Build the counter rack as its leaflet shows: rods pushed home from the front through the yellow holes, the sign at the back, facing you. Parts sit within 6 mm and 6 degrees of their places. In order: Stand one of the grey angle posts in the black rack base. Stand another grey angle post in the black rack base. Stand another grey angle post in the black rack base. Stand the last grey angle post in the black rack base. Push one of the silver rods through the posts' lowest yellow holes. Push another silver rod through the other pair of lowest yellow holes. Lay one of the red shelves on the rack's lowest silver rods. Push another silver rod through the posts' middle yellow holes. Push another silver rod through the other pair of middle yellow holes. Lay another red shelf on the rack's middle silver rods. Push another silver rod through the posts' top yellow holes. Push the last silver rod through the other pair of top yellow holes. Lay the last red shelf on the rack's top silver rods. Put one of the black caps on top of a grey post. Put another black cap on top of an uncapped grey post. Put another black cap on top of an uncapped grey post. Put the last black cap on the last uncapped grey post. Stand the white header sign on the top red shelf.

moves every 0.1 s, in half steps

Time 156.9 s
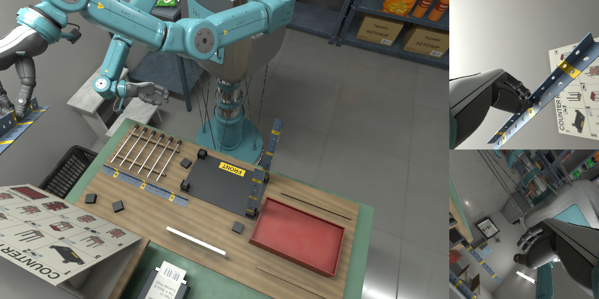C560 R441690415576492435565516574016t516531624i524562625m507562625e411662489 L408591325507563423591527530000t516459624i525448626m507447625e483607390

B505478500
B502489500
L504498498
hold
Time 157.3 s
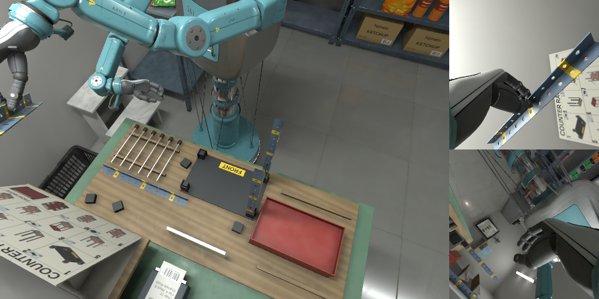C560 R438690417576492435565515574016t516531624i524562625m507562625e406662492 L405592327507563423591527530000t516459624i525448626m507447625e478607393

hold
hold
hold
hold
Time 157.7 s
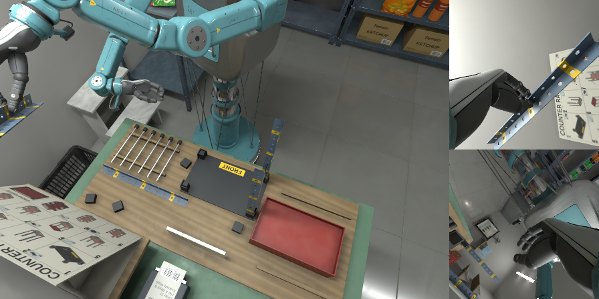C560 R438690417576492435565515574016t516531624i524562625m507562625e406662492 L405592327507563423591527530000t516459624i525448626m507447625e478607393

hold
L500506500497498499500
L499516503493496499500
L502534504486494498500
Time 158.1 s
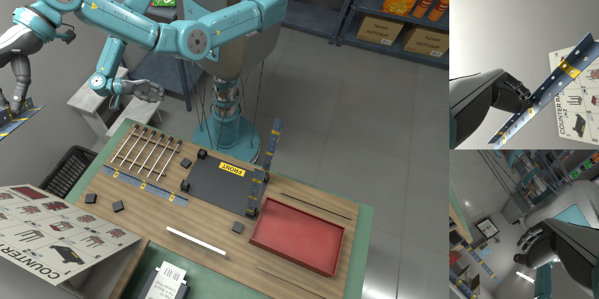C560 R438690417576492435565515574016t516531624i524562625m507562625e406662492 L405594327508560421591528531000t516459624i525448626m507447625e478610393

L504550504479492497500
L508570507471492496500
L514582511465492497500
L523592515462496499500
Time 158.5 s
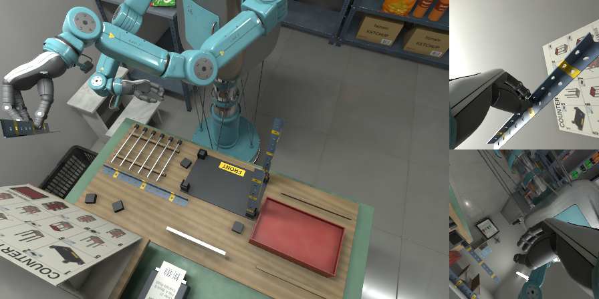C560 R438690417576492435565515574016t516531624i524562625m507562625e406662492 L407606328514545412590532530000t516459624i525448626m507447625e482629390

L534596519461498497500
L544598521461504497500
L553598521462510496500
L562596520464514496500
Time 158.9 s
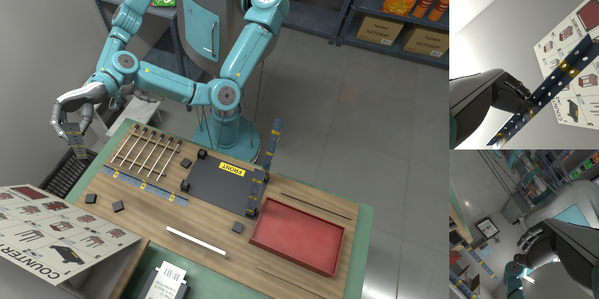C560 R438690417576492435565515574016t516531624i524562625m507562625e406662492 L417628333510515402592538515000t516459624i525448626m507447625e498654388

L571592520468518494500e628570487
L580586520471522492500e642550485
L587578521475526490500
L591572521480528488500
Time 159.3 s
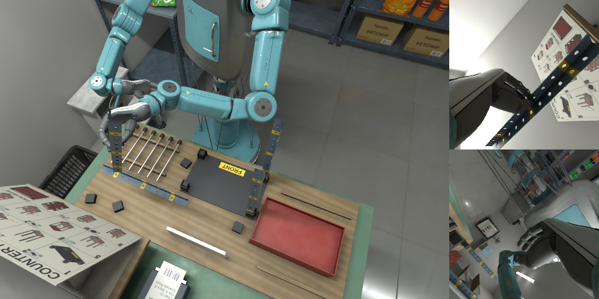C560 R438690417576492435565515574016t516531624i524562625m507562625e406662492 L433645338492495400594533491000t516459624i525448626m507447625e527666386

L593564520483530484500
L591554521488530481500
L589548520491530478500e632442492
L584542520495530476500e619424492
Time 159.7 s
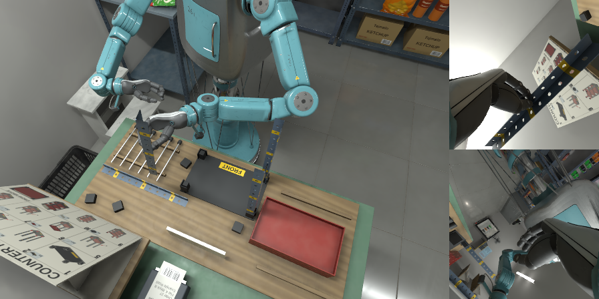C560 R438690417576492435565515574016t516531624i524562625m507562625e406662492 L451657344468491406593517467000t516459624i525448626m507447625e557660385

L579540519498528474500e603418495
L566540516501524475500e577422497
L553542512502520477500
L534546505501512484500
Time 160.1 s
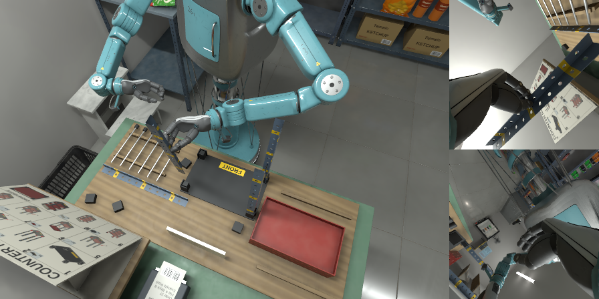C560 R438690417576492435565515574016t516531624i524562625m507562625e406662492 L463667349452499413587502452000t516459624i525448626m507447625e575644385

L519550502500506491500
L508542498
L503528496
L499514498
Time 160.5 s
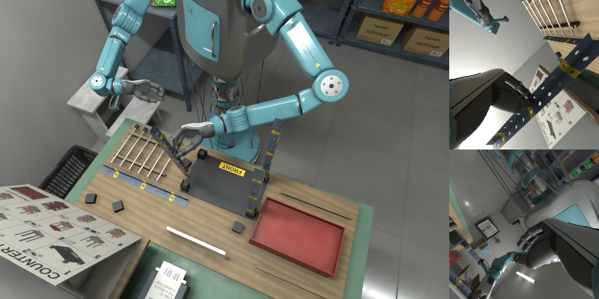C560 R438690417576492435565515574016t516531624i524562625m507562625e406662492 L464675349450500413587500450000t516459624i525448626m507447625e576646387

hold
hold
hold
hold
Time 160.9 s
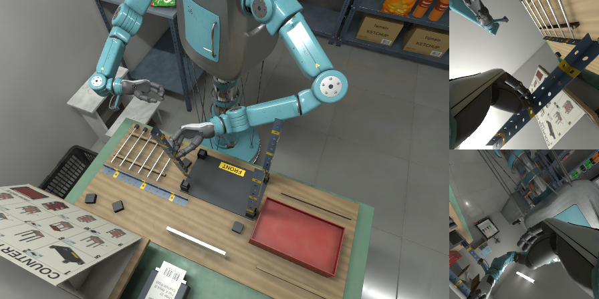C560 R438690417576492435565515574016t516531624i524562625m507562625e406662492 L464675349450500413587500450000t516459624i525448626m507447625e576646387

hold
hold
hold
L500500500498498501500
L500500500495498503500
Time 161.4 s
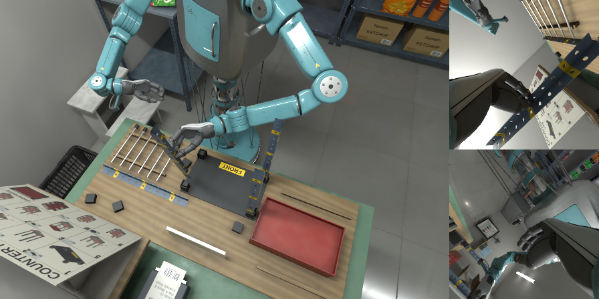C560 R438690417576492435565515574016t516531624i524562625m507562625e406662492 L464675349451499413587500451000t516459624i525448626m507447625e576647387

L500504500489498505500
L500504500484496508500
L500506500484496508500
L500508500484496508500
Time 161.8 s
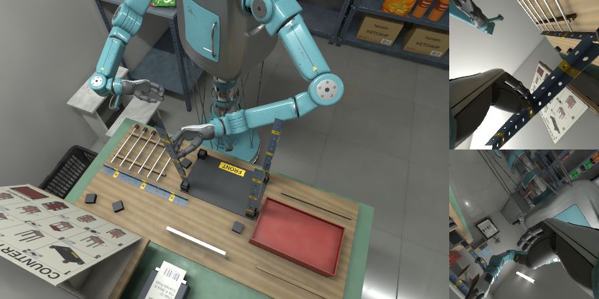C560 R438690417576492435565515574016t516531624i524562625m507562625e406662492 L464676349453489412588500453000t516459624i525448626m507447625e574651389

L500510500487496506500
L500512500
L500508500
hold
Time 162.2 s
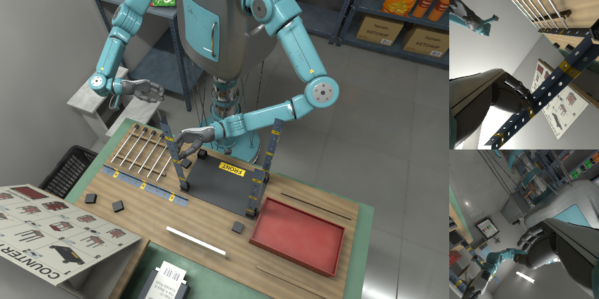C560 R438690417576492435565515574016t516531624i524562625m507562625e406662492 L464678349455483412589499454000t516459624i525448626m507447625e573655390

hold
hold
hold
hold
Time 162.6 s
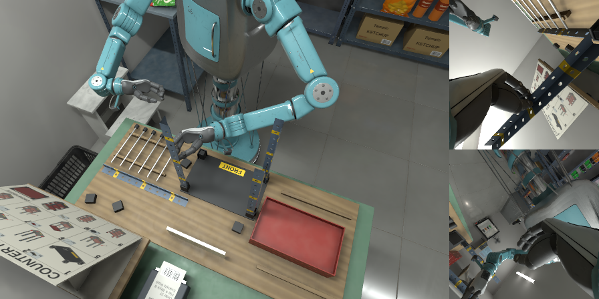C560 R438690417576492435565515574016t516531624i524562625m507562625e406662492 L464678349455483412589499454000t516459624i525448626m507447625e573655390

hold
L500500500
L500502500500502500500
L497504499
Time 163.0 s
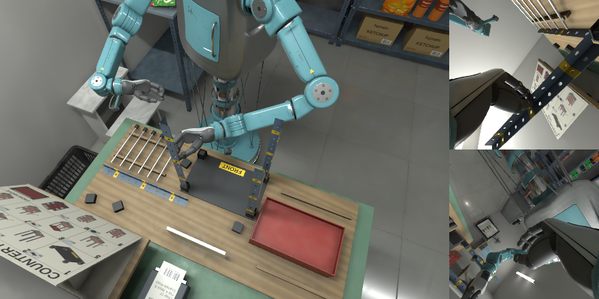C560 R438690417576492435565515574016t516531624i524562625m507562625e406662492 L464678349455483413589500454000t516459624i525448626m507447625e573655390

L499504498
L500504500
L501508502
L501510502
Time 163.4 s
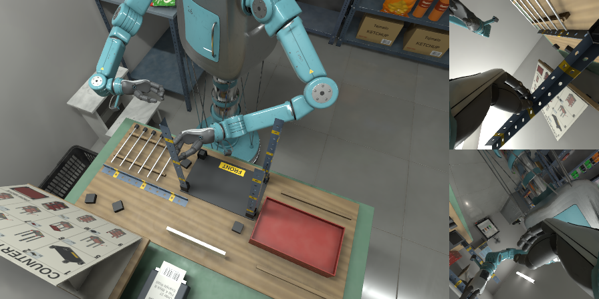C560 R438690417576492435565515574016t516531624i524562625m507562625e406662492 L464679348454483413589499454000t516459624i525448626m507447625e573655390

L500512500
L500512500
L500512500
L500510500
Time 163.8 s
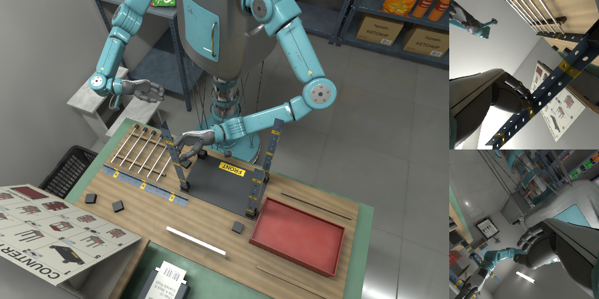C560 R438690417576492435565515574016t516531624i524562625m507562625e406662492 L464682348454483413589500454000t516459624i525448626m507447625e572656391

L500510500
L500510500
L500512500
L500512500
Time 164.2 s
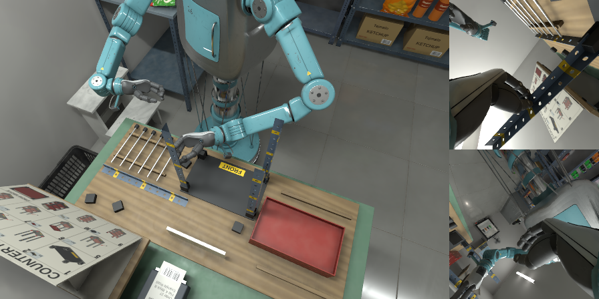C560 R438690417576492435565515574016t516531624i524562625m507562625e406662492 L464684348454483413589499454000t516459624i525448626m507447625e571658391

L500510500
L498510501
L500510500
L500512500
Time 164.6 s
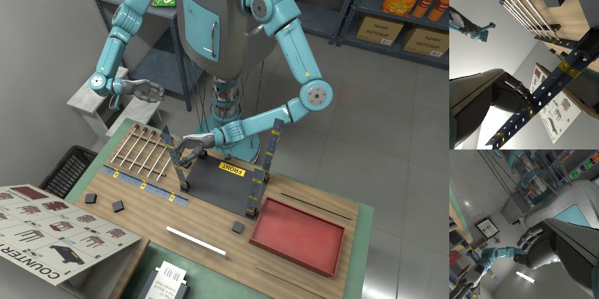C560 R438690417576492435565515574016t516531624i524562625m507562625e406662492 L464687348454483413589499454000t516459624i525448626m507447625e570659392

L500510500
L500510500
L500510500
hold
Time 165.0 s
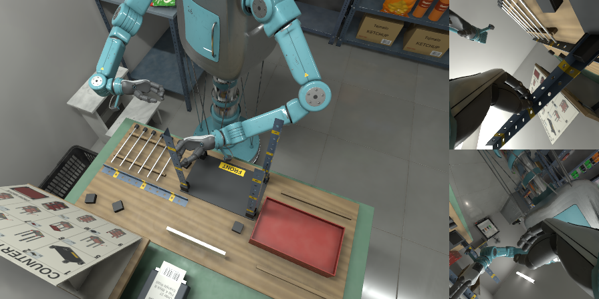C560 R438690417576492435565515574016t516531624i524562625m507562625e406662492 L464689348454483413589499454000t516459624i525448626m507447625e570660392

L500502500
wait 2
Lt502488496i498507498m499505498
Lt501500500i500501500m500501500
Lt500501500i500499500m500499500
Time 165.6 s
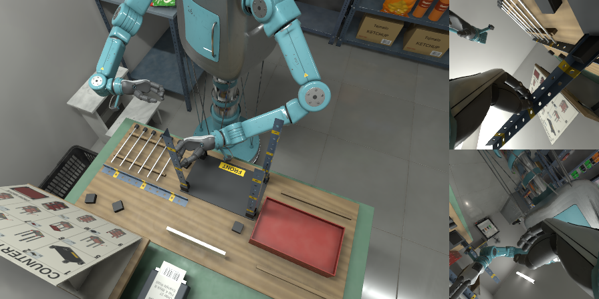C560 R438690417576492435565515574016t516531624i524562625m507562625e406662492 L464689348454483413589499454000t516460625i525447626m506447626e570660392

Lt500501500i500498500m500498500
Lt500501499i500498499m500498499
Lt500502499i500497499m500497499
Lt500508499i499490499m500492499
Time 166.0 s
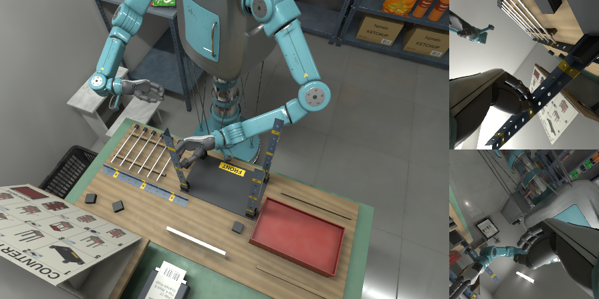C560 R438690417576492435565515574016t516531624i524562625m507562625e406662492 L464689348454483413589499454002t516462624i525445625m506444625e570660392

Lt499507500i499492500m500493500
Li499495500
Lm500499501
hold
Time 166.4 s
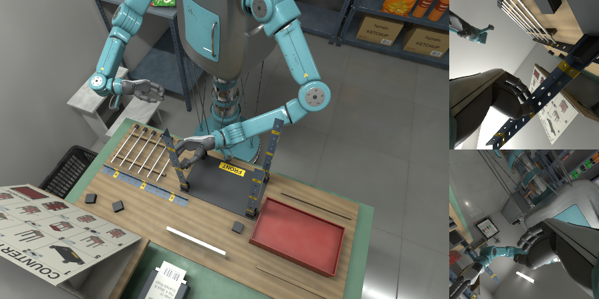C560 R438690417576492435565515574016t516531624i524562625m507562625e406662492 L464689348454483413589499454016t515468624i524437625m506438625e570660392

hold
hold
hold
L503502505
L507502514
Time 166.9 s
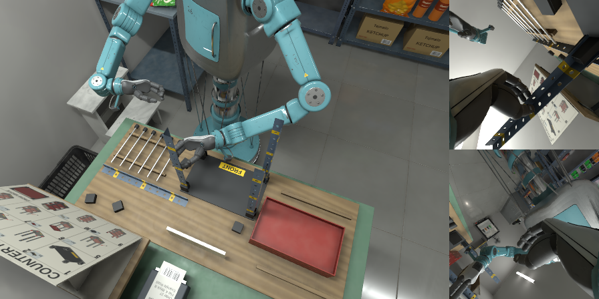C560 R438690417576492435565515574016t516531624i524562625m507562625e406662492 L464690349454483413589499454016t515469624i524438625m506438625e570660392

L514506529
L523508542
L525510550494502496500
L520510548487504491500
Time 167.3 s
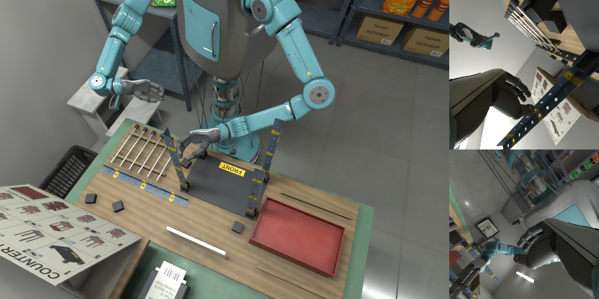C560 R438690417576492435565516574016t516531624i524562625m507562625e406662492 L469691358453482414588496453016t515469624i524438625m506438625e574659394

L510510542480504488500
L501510538474506484500
L493510530470506479500
L490508525467508479500
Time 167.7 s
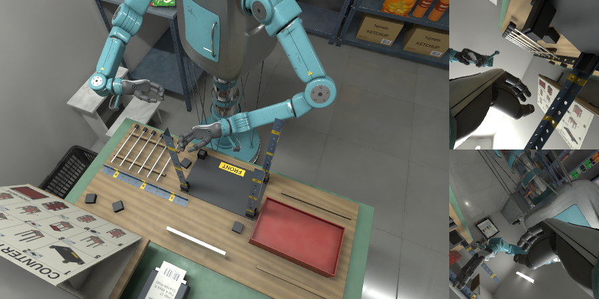C560 R438690417576492435565515574016t516531624i524562625m507562625e406662492 L468693366447472420584476452016t515469624i524438625m506438625e575659396

L486506521468508480500
L483506515468508480500
L481506512468508480500
L483506511466508481500
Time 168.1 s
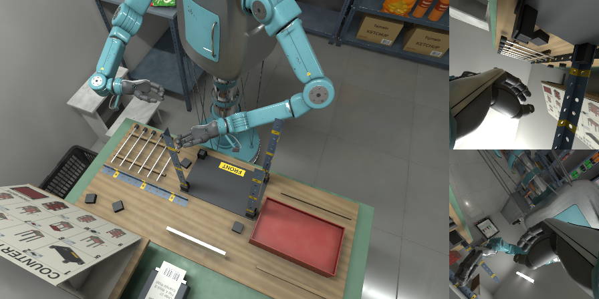C560 R438690417576492435565515574016t516531624i524562625m507562625e406662492 L464694369437463432576453456016t515469624i524438625m506438625e574661396

L482506509466508481500
L481506507466508481500
L480504505466508481500
L480506505468508480500
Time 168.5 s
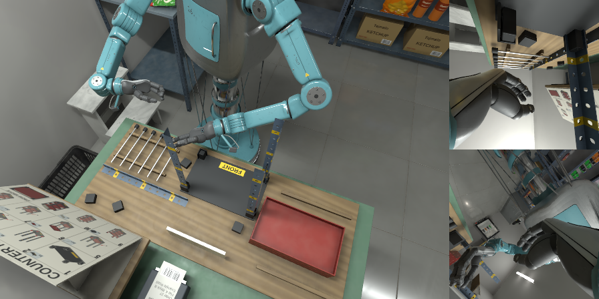C560 R438690417576492435565515574016t516531624i524562625m507562625e406662492 L460695372428457446566433466016t515469624i524438625m506438625e573662396

L479506504469508482500
L481506503467508483500
L480506501464510482500
L480506501466510481500
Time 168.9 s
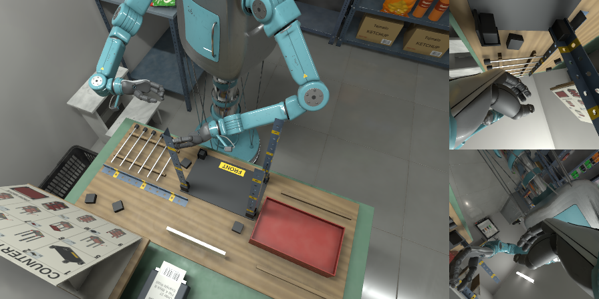C560 R438690417576492435565515574016t516531624i524562625m507562625e406662492 L455696373419455462554418481016t515469624i524438625m506438625e571664397

L482506500467510483500
L484508499467510483500
L483506497465510484500
L483508497467512483500
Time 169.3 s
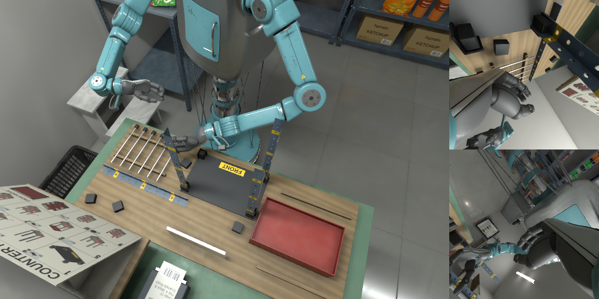C560 R438690417576492435565515574016t516531624i524562625m507562625e406662492 L451698373411458479543410499016t515469624i524438625m506438625e569666398

L485510496467512483500
L484510495467512483500
L484510495467512483500
L486510494469512482500
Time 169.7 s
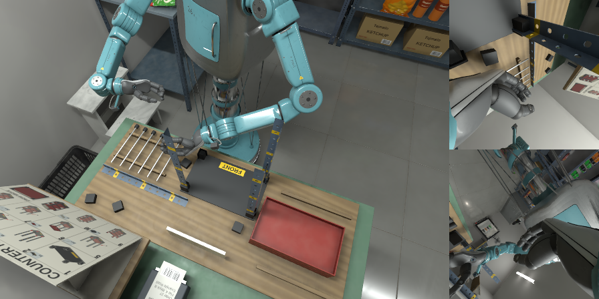C560 R438690417576492435565515574016t516531624i524562625m507562625e406662492 L448700373406467497531407518016t515469624i524438625m506438625e566668398

L486512494469510482500
L486512494468512480500
L486512494470512479500
L485510492470512479500
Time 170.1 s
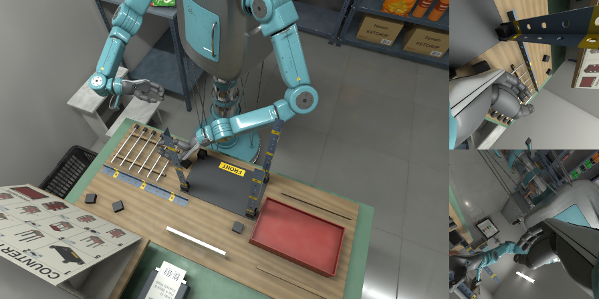C560 R438690417576492435565515574016t516531624i524562625m507562625e406662492 L445703372402482511520409537016t515469624i524438625m506438625e563670398

L484510490470512479500
L486508489470512477500
L484508490470514477500
L484508490471514479500
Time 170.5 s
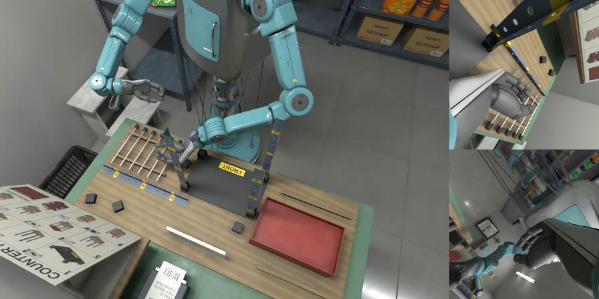C560 R438690417576492435565516574016t516531624i524562625m507562625e406662492 L442705371402500521511416552016t515469624i524438625m506438625e559671396

L484510490471514479500
L484508490470514477500
L483506488470514477500
L484506486470514477500
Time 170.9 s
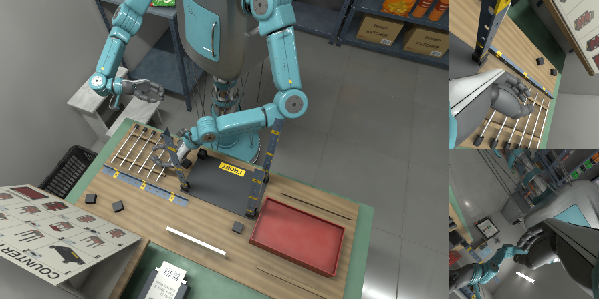C560 R438690417576492435565515574016t516531624i524562625m507562625e406662492 L438708368407524529504429570016t515469624i524438625m506438625e553669392

L484506486472514476500
L484506486473514478500
L484504486473514478500
L484504486472516476500
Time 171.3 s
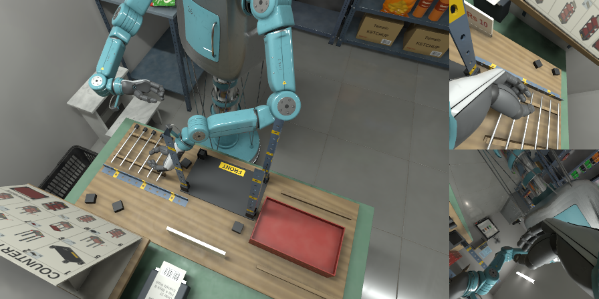C560 R438690417576492435565515574016t516531624i524562625m507562625e406662492 L435710366415542532501442581016t515469624i524438625m506438625e547668389

L484502486472516476500
L483502484472516476500
L483502484474516475500
L481502485475518477500
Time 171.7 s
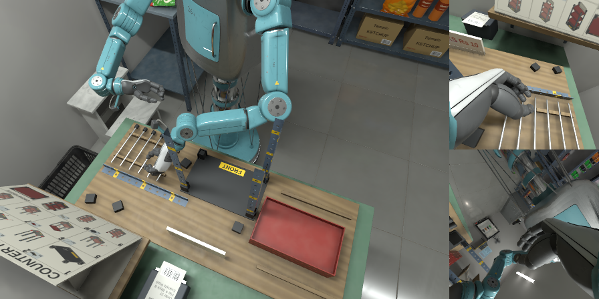C560 R438690417576492435565515574016t516531624i524562625m507562625e406662492 L432712362430565530503461592016t515469624i524438625m506438625e539665385

L483500484475518477500
L483500484476518474500
L481500485476518474500
L481498485476518474500
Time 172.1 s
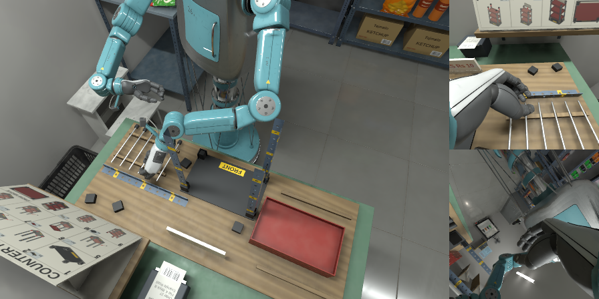C560 R438690417576492435565515574016t516531624i524562625m507562625e406662492 L429712358448581526510476597016t515469624i524438625m506438625e530661382

L486498489481514480500
L493498495
hold
L502500499500500500500
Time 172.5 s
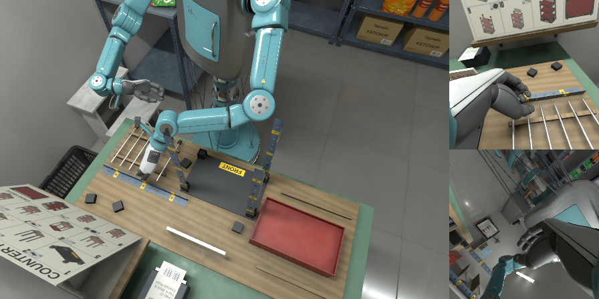C560 R438690417576492435565515574016t516531624i524562625m507562625e406662492 L428712357454586523514481597016t515469624i524438625m506438625e526660382

L500500500
L497500499499500498500
L491498496490508489500
L486498489483514479500
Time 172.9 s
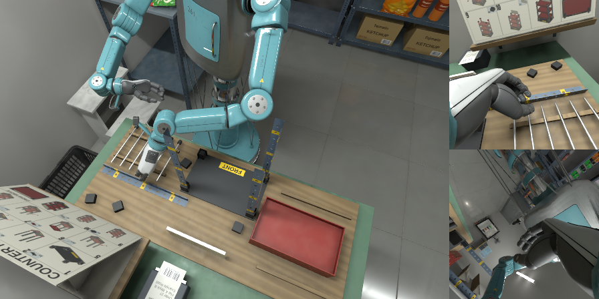C560 R438690417576492435565516574016t516531624i524562625m507562625e406662492 L427712356460589521516485597016t515469624i524438625m506438625e524659382

L481498489479518475500
L481498489478520473500
L482498491479520472500
L484498490479518472500
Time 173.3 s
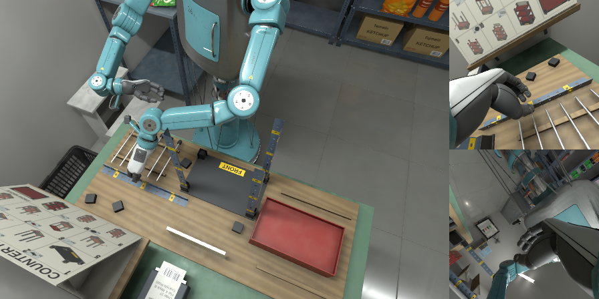C560 R438690417576492435565516574016t516531624i524562625m507562625e406662492 L424712353481598511528495596016t515469624i524438625m506438625e514655381

L485502492482518473500
L487504496483518475500
L489512496486514480500e465484506
L495518498491508487500e473486505
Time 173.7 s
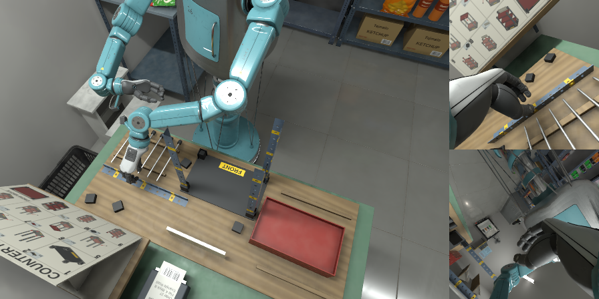C560 R438690417576492435565516574016t516531624i524562625m507562625e406662492 L422714352498600501538500592016t515469624i524438625m506438625e505652383

L497522499496504493500e482492504
L499522498e491498504
L500514500
hold
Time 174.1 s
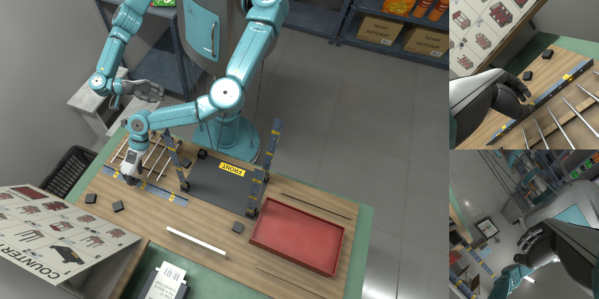C560 R438690417576492435565515574016t516531624i524562625m507562625e406662492 L422718352500600500539500592016t515469624i524438625m506438625e503651384

L500502500
hold
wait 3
L500508500
L500516500498500501500
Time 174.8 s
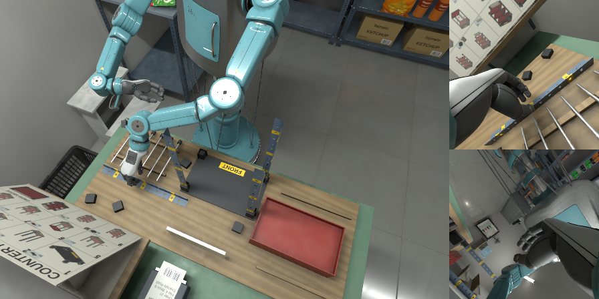C560 R438690417576492435565516574016t516531624i524562625m507562625e406662492 L422719352500600500539500592016t515469624i524438625m506438625e503651384

L500530500e492504506
L500536500e488500508
L502532499
L500522500
